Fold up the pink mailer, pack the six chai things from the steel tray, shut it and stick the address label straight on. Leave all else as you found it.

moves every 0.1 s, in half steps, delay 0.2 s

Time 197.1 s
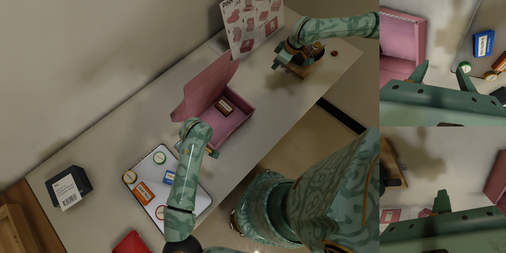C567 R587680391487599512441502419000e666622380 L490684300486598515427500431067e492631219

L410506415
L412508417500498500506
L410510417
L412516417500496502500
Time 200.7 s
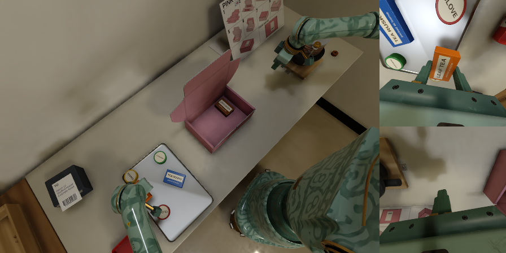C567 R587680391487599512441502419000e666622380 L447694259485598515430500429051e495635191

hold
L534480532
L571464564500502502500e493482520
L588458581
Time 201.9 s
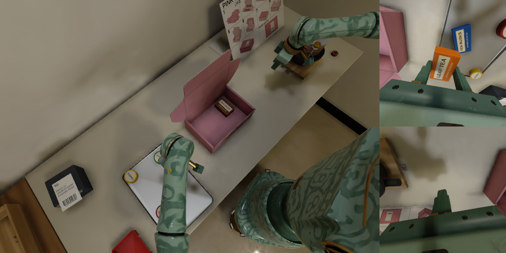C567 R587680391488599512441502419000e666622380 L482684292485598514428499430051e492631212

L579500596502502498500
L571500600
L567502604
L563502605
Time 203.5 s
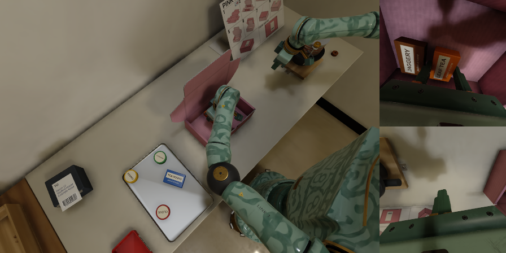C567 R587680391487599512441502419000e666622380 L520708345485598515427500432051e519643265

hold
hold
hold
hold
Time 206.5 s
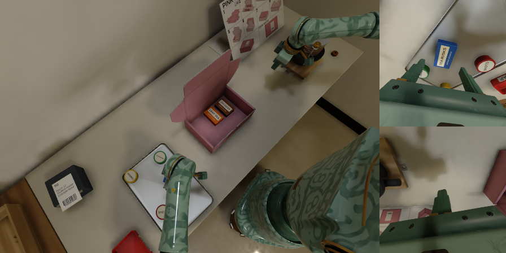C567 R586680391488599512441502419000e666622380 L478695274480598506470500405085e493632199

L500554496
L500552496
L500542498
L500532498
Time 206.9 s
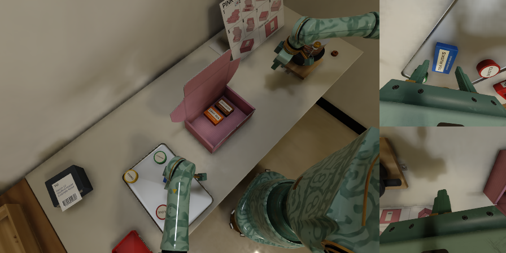C567 R586680391488599512441502419000e666622380 L478702274480598506470500405065e494636199

L500516500
hold
L502498500
L502498500500500500478
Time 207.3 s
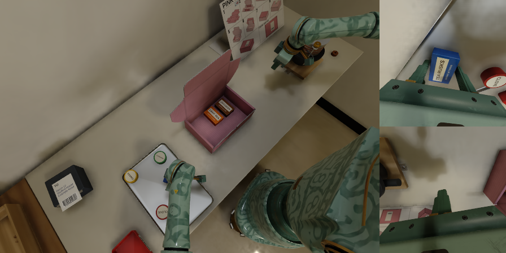C567 R587680391488599512441502419000e666622380 L478709273480598506470500405065e494639200

hold
hold
hold
hold
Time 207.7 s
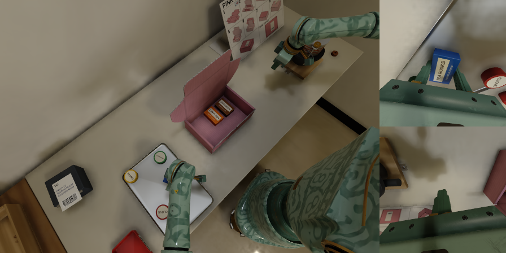C567 R587680391488599512441502419000e666622380 L478709274480598506470500405050e494639200

hold
L500494498500500500490
L500466498
L500434500
L502416500
L502420498
L500450498
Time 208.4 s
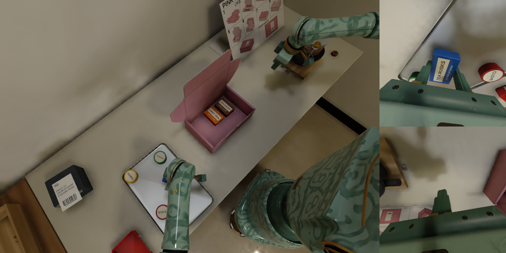C567 R586680391488599512441502419000e666622380 L478703274480598506470500405050e494636199

L500480500
hold
hold
L520474533500516500500
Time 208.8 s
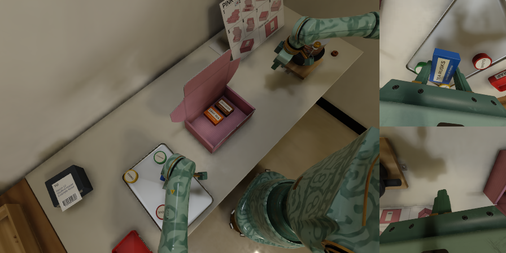C567 R587680391488599512441502419000e666622380 L478692273480598506470500405050e493631198

L540452568500532500500
L555456591500540500500
L559476595500542500500
L559488599502544500500
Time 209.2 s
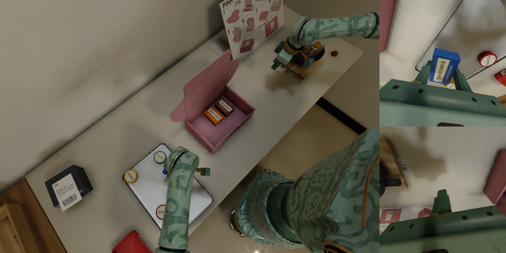C567 R586680391488599512441502419000e666622380 L482687280481598508460500409050e492630204

L559496601502542500500
L557500603500532500500
L551502603500520500500
L547502605502510500500
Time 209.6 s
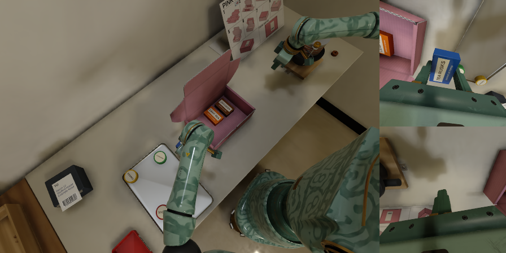C567 R586680391488599512441502419000e666622380 L494684301485598513434500425050e493630222

L543508602
L537528592
L530556576
L516584543
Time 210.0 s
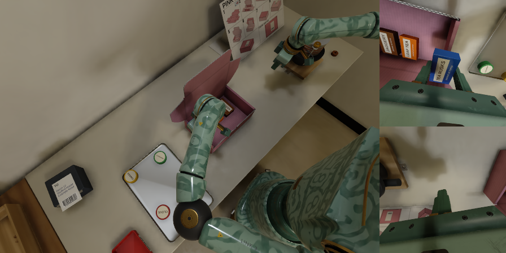C567 R587680391488599512441502419000e666622380 L504685323486598514427500432050e499631244

L505598514
L498578498
L498548496
L498530498
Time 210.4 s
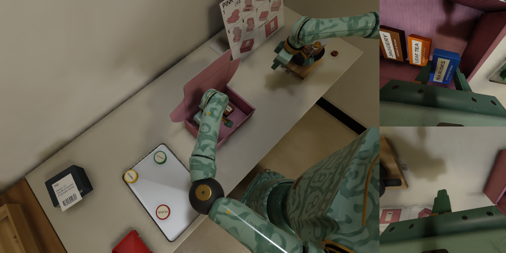C567 R587680391488599512441502419000e666622380 L508700333486598514427500432050e507640254

L500526498
L500516498
L500506498500500500510
L500500498500500500507
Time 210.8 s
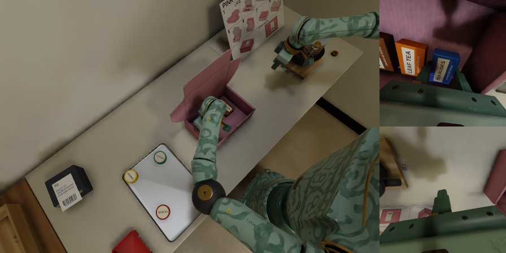C567 R587680391487599512441502419000e666622380 L508709333486598515427500432050e509645254

hold
L500498500
hold
hold
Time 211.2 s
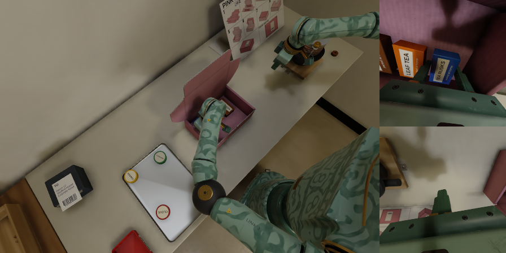C567 R587680391488599512441502419000e666622380 L508710333486598515427500432057e509645254

hold
L500448498
L500400496
L497378486
L492388470
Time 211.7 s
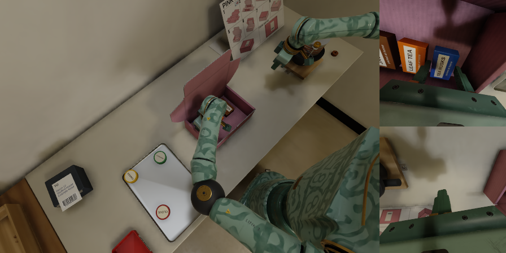C567 R586680391488599512441502419000e666622380 L508703333486598515427500432057e508643253

L481424435
L467460404500500500506
L448488393498498500500
L429500404498494500516
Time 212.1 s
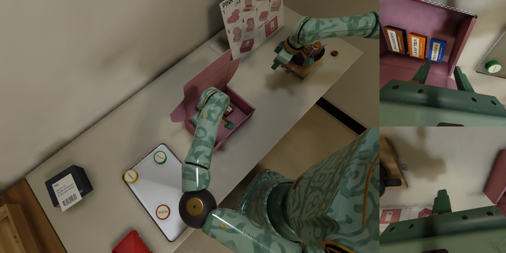C567 R587680391487599512441502419000e666622380 L505684324486598516427500432057e501632247

L406510427498492500500
L391514448498490500527
L384516460498488500500
L386520460500488500504
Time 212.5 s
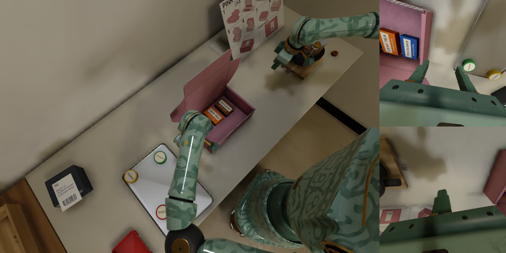C567 R587680391487599512441502419000e666622380 L488684307485598515430500429081e494631227

L400540457500490500500
L420556458500492500500
L453542472
L483516489
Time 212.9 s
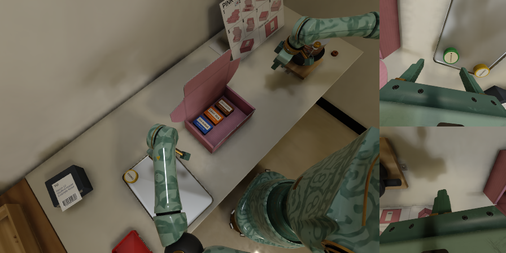C567 R587680391487599512441502419000e666622380 L466691298485598513436500424088e493634221

hold
L502498500500500502500
hold
hold
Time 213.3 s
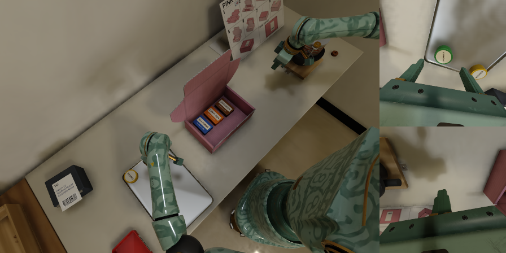C567 R587680391487599512441502419000e666622380 L462695296484598513436500423088e494637220

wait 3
L502522500500500500487
L502544500500500500480
L500556500
L498554500
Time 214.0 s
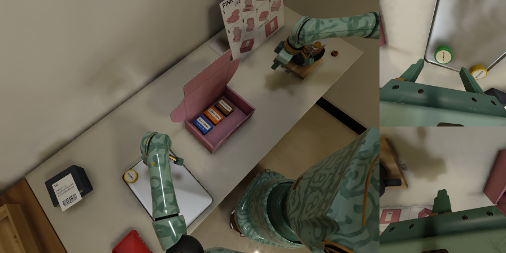C567 R587680391487599512441502419000e666622380 L462696296484598513436500423083e494638220

L500544500
L502530500
L502514498
L502504498
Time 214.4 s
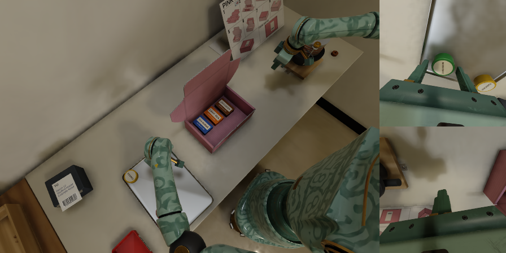C567 R586680391488599512441502419000e666622380 L462708296484598513436500423068e496643222

hold
L500498500500500500477
hold
hold
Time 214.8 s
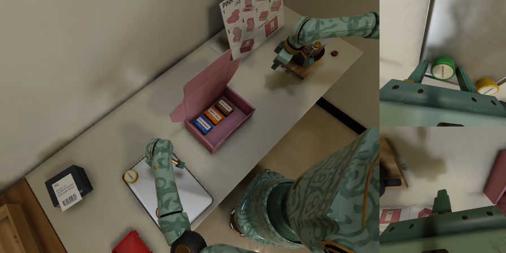C567 R587680391488599512441502419000e666622380 L462710296484598513436500423068e496644222

hold
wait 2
L500494498500500500490
L500466498
L500434500
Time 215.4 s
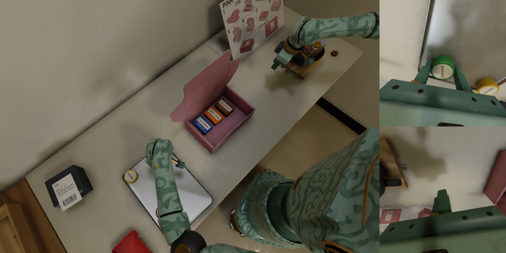C567 R587680391488599512441502419000e666622380 L462709296484598513436500423052e496644222

L502416500
L502420500
L500448498
L500480500
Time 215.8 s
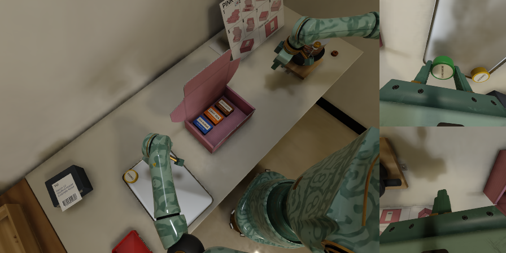C567 R587680391488599512441502419000e666622380 L462696296484598513436500423052e494639220

hold
hold
L544472506500504500500
L587450513500508500500e493470488
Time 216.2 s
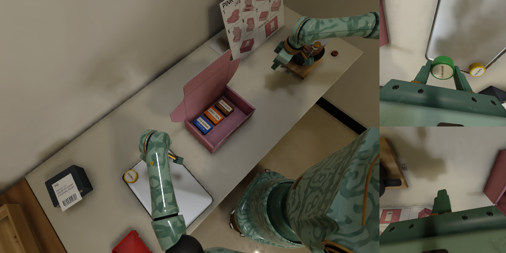C567 R586680391488599512441502419000e666622380 L462692296484598513436500423052e493636220

L615454516500512502500
L621476518500512500500
L625492521500512498500
L623498524498510498500
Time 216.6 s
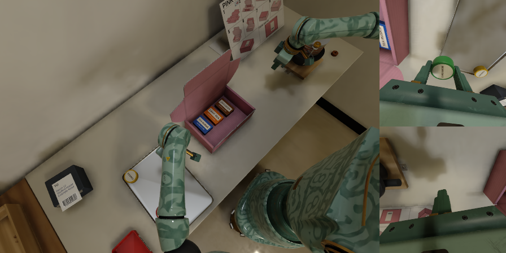C567 R587680391488599512441502419000e666622380 L480685299484598514432499427052e492632218

L616500540498508498500
L607500560500506498500
L602500575
L596502581
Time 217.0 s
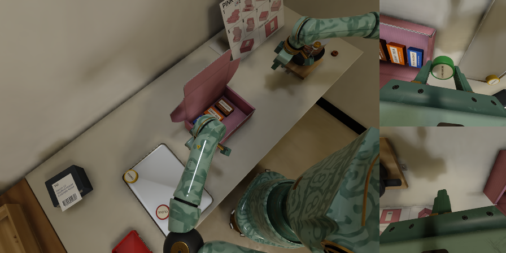C567 R587680391488599512441502419000e666622380 L504684306485598515427499431052e493631226

L592502583
L592500583
L594500585
L590504583e571508592
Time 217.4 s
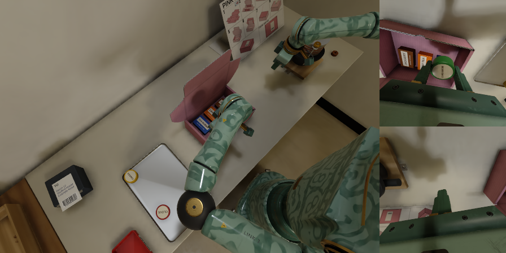C567 R587680391488599512441502419000e666622380 L524685323486598514427500432052e500630246

L584524577
L571548564
L542582540
L515602515
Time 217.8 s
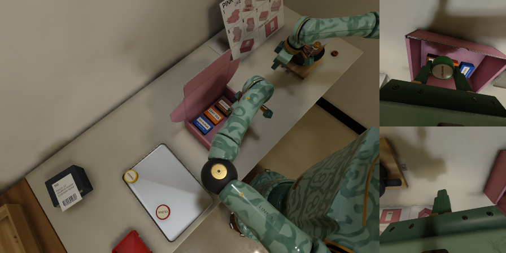C567 R587680391488599512441502419000e666622380 L542688339486598514427499432052e515631265

L500584500
L498550498
L498528498
L500524498
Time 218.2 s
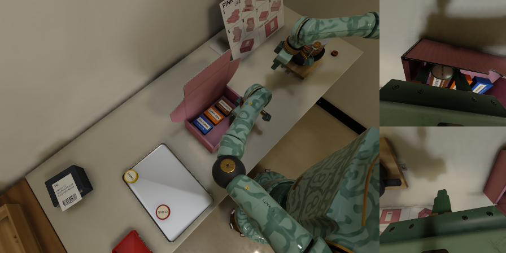C567 R586680391488599512441502419000e666622380 L546706343486598515427500432052e523642270

L500516498
L500506500500500500510
L500500500500500500508
hold
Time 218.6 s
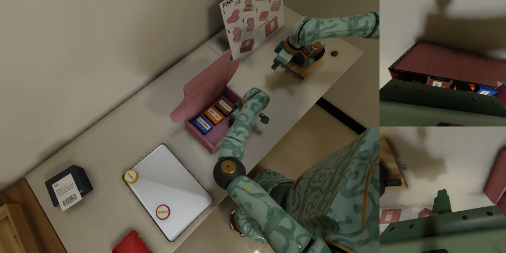C567 R587680391488599512441502419000e666622380 L546710343486598515427500432053e524645269

hold
hold
hold
L500448498
L498398498
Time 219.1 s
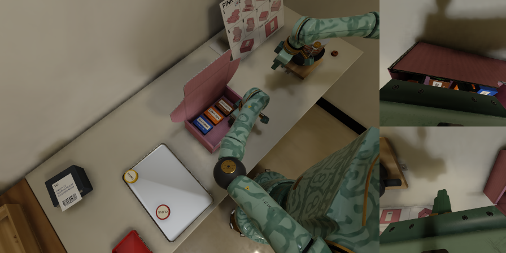C567 R587680391488599512441502419000e666622380 L546710343486598515427500432060e524645269

L489376489
L475390475
L448424451
L424462428
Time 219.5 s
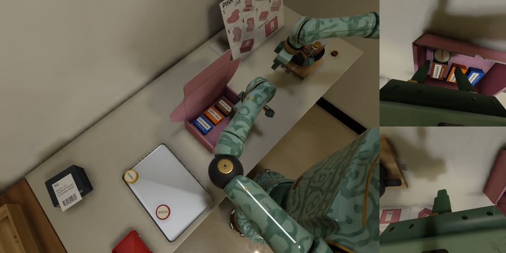C567 R587680391487599512441502419000e666622380 L544691341486598516427500432060e520636269

L408486415
L407494411
L408498413
L408498413
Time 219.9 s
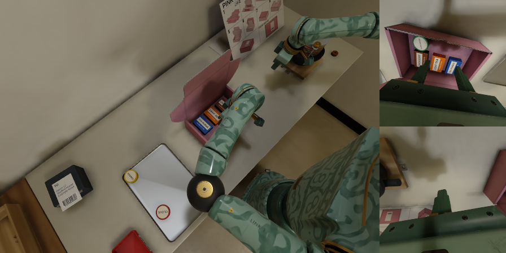C567 R586680391487599512441502419000e666622380 L528683327486598516427501432060e506629256

L404500415
L400500421498500500506
L393504432
L389506442498500500505
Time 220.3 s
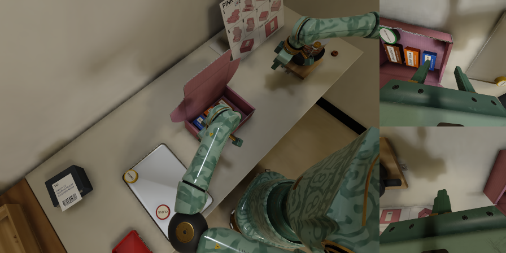C567 R587680391487599512441502419000e666622380 L509683310486598516427501432060e496629235

L382508450
L384506454500498502505
L384506454
L384506456500500502505
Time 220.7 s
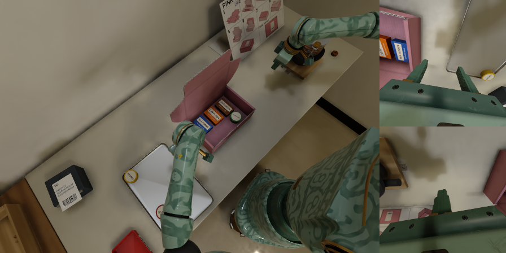C567 R587680391487599512441502419000e666622380 L485684298487598515427500432076e492631219

L382508456
L382508456500500500505
L384508456
L388512456
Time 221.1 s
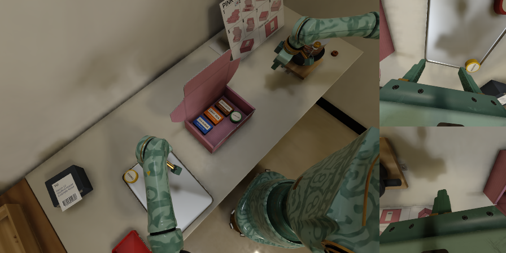C567 R587680391487599512441502419000e666622380 L460686289487598515427500432086e492633213

L400534455
L416552456
L451542471
L482514491500498504503
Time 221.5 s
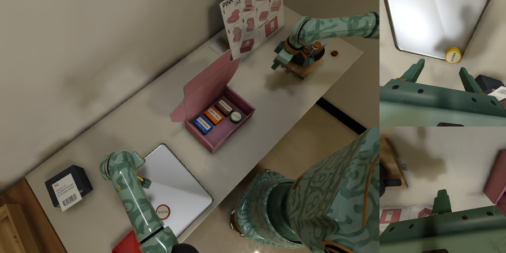C567 R587680391487599512441502419000e666622380 L438692279487598515427501432086e493634216

hold
L502498500500500502500
hold
hold
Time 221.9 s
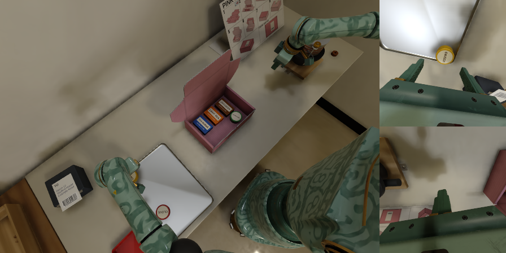C567 R587680391487599512441502419000e666622380 L434695277486598515427500432089e493636218

hold
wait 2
L498520498500500500485
L498542496500500500479
L498554496
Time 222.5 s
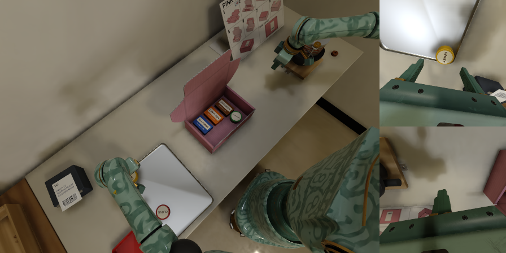C567 R587680391488599512441502419000e666622380 L434695277486598515427500432089e493636218

L498552498
L500542500
L502532498
L500516498
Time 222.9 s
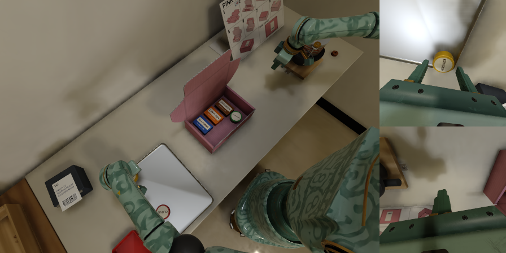C567 R586680391488599512441502419000e666622380 L433705276486598515427500432068e495641221

L502514498
L502514498500500498478
hold
hold
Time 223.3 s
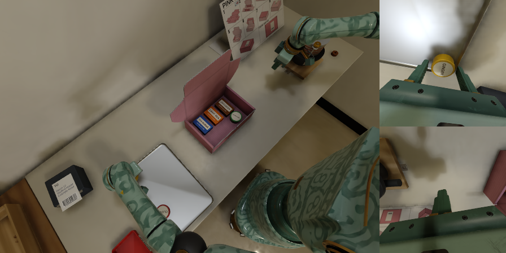C567 R587680391487598512441502419000e666622380 L433708276485598515427499432068e495642221

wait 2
L504514502502500496490
L504496502
L504462502
L502428500
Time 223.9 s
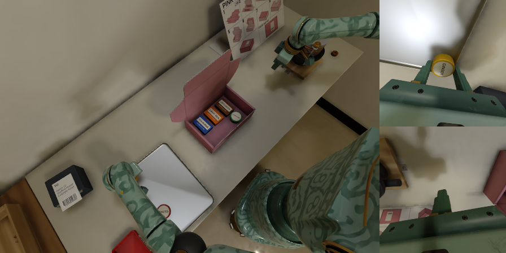C567 R587680391487599512441502419000e666622380 L433708276484598514427498432052e495642221

L502410498
L502430498
L500466500
L500492500
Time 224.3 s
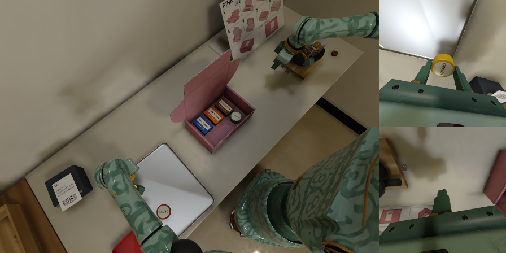C567 R587680391487599512441502419000e666622380 L434694276486598515427500432052e493637218

hold
hold
hold
L545482518
L590464535
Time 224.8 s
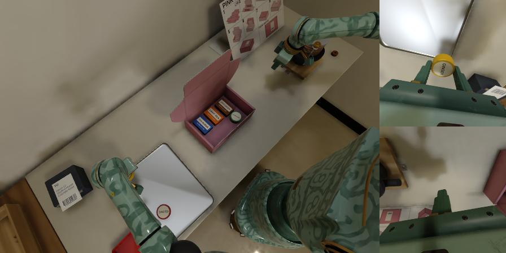C567 R587680391488599512441502419000e666622380 L433692276486598515427500432052e493636217

L616458540e496484460
L616466540e497482478
L618482542e498488494
L620492546
